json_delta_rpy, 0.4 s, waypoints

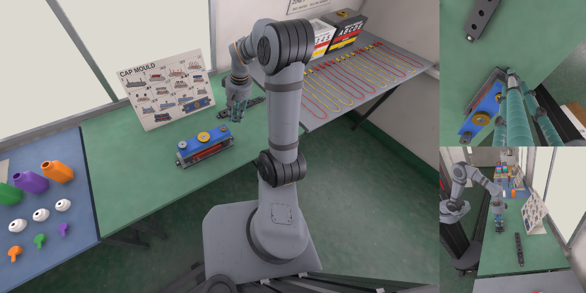R 550 14 139, -1 -1 -100, 21 -98 1, 33. Base. Head -8 57. Camera 10 160 743, 54 -7 -84, -13 -99 0

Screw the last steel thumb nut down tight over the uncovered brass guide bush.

{"arm": {"position": {"x": -28.5, "y": 48.4, "z": 21.4}, "rotation": {"roll": 0.1, "pitch": 0.3, "yaw": 13.6}, "grip": 0.22}}
